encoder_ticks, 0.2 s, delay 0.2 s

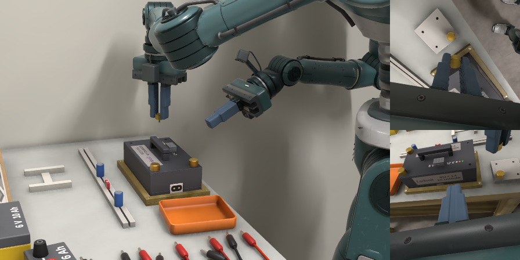R joints -1 25 -47 118 13 -36 3, 362 29 99, 56 68 -47, 78 -63 1, 0. L joints 60 15 -73 80 -120 91 142, 483 42 106, 0 -1 -100, -99 13 0, 16. Torso joints 508. Base. Camera -40 1138 451, 35 -89 -30, -93 -38 3
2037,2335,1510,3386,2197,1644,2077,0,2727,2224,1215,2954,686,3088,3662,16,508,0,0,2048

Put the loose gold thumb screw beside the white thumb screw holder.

2037,2335,1509,3386,2198,1644,2077,0,2770,2105,1176,2753,702,3024,3368,8,508,0,0,2048
